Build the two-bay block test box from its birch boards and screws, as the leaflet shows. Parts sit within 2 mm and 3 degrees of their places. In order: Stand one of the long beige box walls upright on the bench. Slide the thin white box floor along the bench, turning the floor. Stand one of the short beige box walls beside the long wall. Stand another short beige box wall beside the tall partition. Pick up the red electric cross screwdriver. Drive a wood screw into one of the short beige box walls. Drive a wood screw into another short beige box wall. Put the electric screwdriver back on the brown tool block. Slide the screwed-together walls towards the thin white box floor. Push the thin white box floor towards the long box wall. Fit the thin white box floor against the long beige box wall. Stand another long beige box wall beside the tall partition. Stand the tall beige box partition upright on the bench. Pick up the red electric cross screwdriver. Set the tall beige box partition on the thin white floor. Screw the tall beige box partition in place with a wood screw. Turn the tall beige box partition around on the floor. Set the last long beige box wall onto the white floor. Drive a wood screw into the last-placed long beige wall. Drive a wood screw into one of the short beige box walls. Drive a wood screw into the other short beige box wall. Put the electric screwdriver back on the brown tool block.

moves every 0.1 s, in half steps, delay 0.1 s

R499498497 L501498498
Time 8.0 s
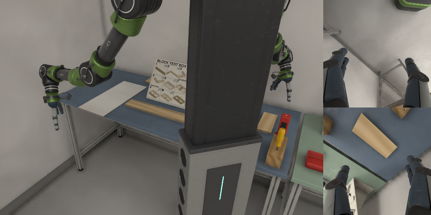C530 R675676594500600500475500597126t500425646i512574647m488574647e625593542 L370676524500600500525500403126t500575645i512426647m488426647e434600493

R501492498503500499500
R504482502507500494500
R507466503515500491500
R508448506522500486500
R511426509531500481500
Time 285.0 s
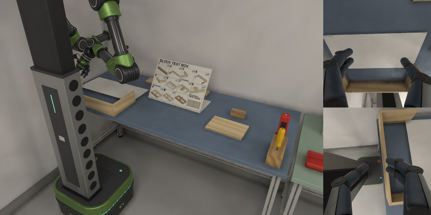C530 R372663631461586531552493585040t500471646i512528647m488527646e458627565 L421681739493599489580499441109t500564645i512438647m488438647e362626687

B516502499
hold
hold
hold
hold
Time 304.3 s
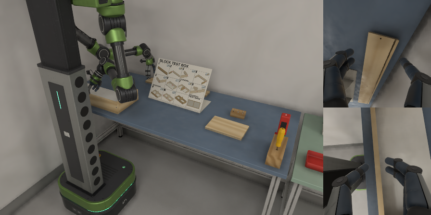C530 R379697647460586530550493586036t500473646i512526647m488526646e450662570 L476710749506600494542503591105t500562645i512440646m488440647e393643690

L495496511514520513500
hold
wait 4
L496498498
hold
hold
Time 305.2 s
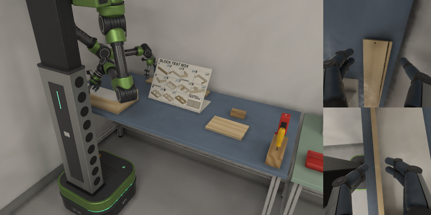C530 R379697647460586530550493586036t500473646i512526647m488526646e450662570 L475710751500600500550500587105t500562645i512440646m488440647e394643690

L496498498
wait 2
L498506499
L498516499
L497526501
L497534501
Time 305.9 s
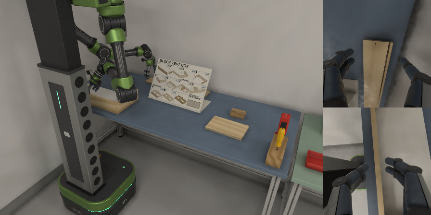C530 R379697647460586530550493586036t500473646i512526647m488526646e450662570 L475712751500600500550500587105t500562645i512440646m488440647e394642690

L496540500498500499500
L498542499
L498538499
L498532499
L496524498
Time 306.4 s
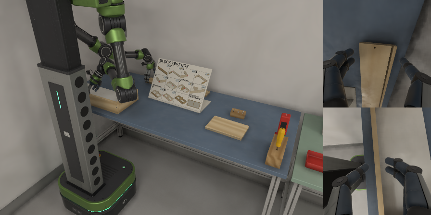C530 R379697647460586530550493586036t500473646i512526647m488526646e450662570 L475721751500600499550501587105t500562645i512440646m488440647e396640692

L498514499
L498508499
hold
hold
Lt500495500i500505500m500504500
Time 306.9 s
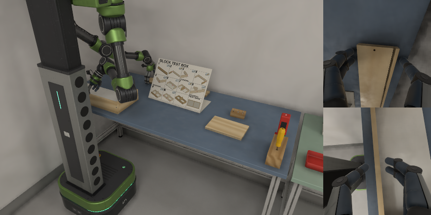C530 R379697647460586530550493586036t500473646i512526647m488526646e450662570 L475723751500600499549501587105t500562645i512440646m488440647e397638692

Lt500494500i500506500
Lt500494500i500506500m500504500
Lt500494500i500506500m500504500
Lt500494500i500506500m500505500
Lt500494500i500506500m500505500
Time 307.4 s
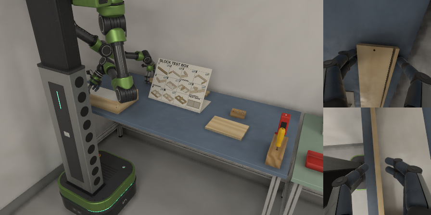C530 R379697647460586530550493586036t500473646i512526647m488526646e450662570 L475723751500600499550501587088t500553645i512449646m488446647e397638692

Lt500494500i500506500m500505500
Lt500494500i500501500m500505500
Lt500500501m500505500
Lm500505500
Lt500490500i500509500m500507500
Lt500470495i500522499m500520499
Lt500454487i500534495m500533495
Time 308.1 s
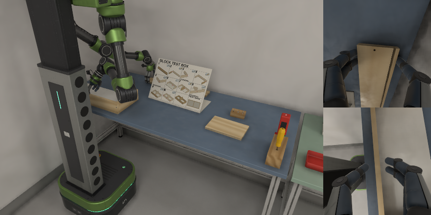C530 R379697647460586530550493586036t500473646i512526647m488526646e450662570 L475723751500600500550500587081t500549646i512451646m488451646e397638692

Lt500452485i500538493m500537494
L496498500t500454486i500539493m500538494
L488498503
L476498509
R496500498 L463498518
